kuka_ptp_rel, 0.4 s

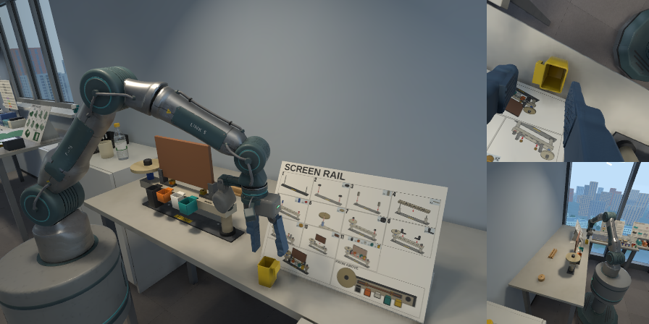R joints 50 35 86 0 59 -75, 423 -468 106, 0 0 -100, -42 91 0, 59. Torso joints 63. Base. Camera 5 -1027 588, 54 77 -34, 80 -59 -7

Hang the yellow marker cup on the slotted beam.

PTP_REL {A1 0.01, A2 2.88, A3 1.84, A4 0.01, A5 -4.73, A6 -0.02}
